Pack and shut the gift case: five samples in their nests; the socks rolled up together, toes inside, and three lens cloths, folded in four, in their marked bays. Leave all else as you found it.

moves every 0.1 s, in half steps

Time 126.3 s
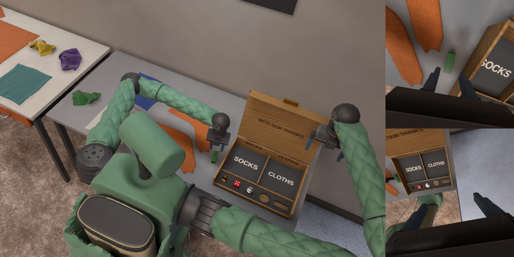C552 R634750424500600500591500458110e633720300 L543842491500600500596500473045e432784550

L496540501
L498516498
hold
hold
L498506500
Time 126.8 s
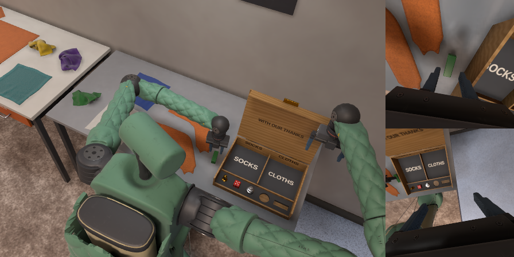C552 R634750424500600500591500458110e633720300 L543846491500600500596500473045e431787549

L498514498500500500497
L498526498500502500500
L498534498
L497540496
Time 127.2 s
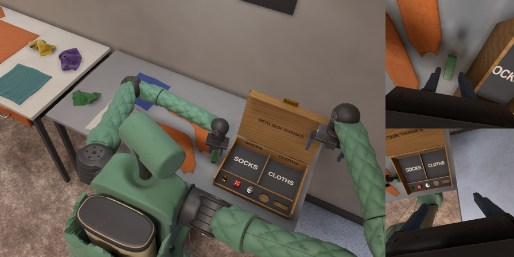C552 R634750424500600500591500458110e633720300 L543851491500600500596500472042e431790549

L497538496
L497528496
L496518499
L498506498500502500497
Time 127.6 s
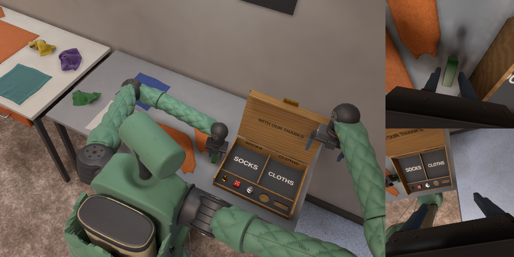C552 R634750424500600500591500458110e633720300 L543858491500600500596500472042e431794548

L498500498500500500497
hold
hold
hold
hold
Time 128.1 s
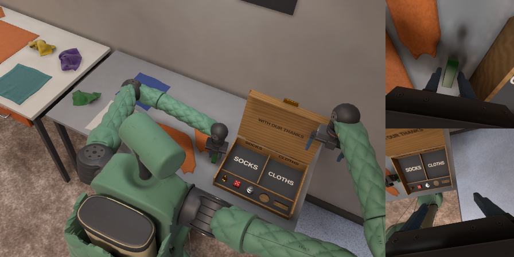C552 R634750424500600500591500458110e633720300 L543858491500600500596500472039e431794548

L498498498500500500494
hold
L498496498500500500494
hold
